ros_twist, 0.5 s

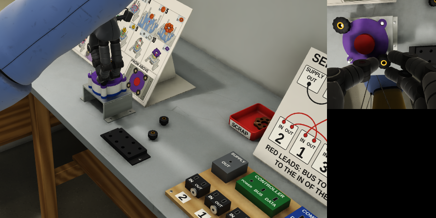R 584 -48 135, 0 1 -100, -22 -98 -1, 11, tips 0 -15 177, 15 19 178, -15 16 179. Camera -159 -977 832, 60 57 -56, 71 -70 5

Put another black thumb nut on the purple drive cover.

twist: {linear: {x: 0.004, y: -0.004, z: -0.001}, angular: {x: 0.00, y: 0.01, z: -1.62}}
gripper: {position: 0.000}
thumb: {thumb_x: 0.000, thumb_y: 0.006, thumb_z: -0.002}
index: {index_x: 0.000, index_y: -0.007, index_z: -0.001}
middle: {middle_x: 0.000, middle_y: -0.004, middle_z: -0.003}
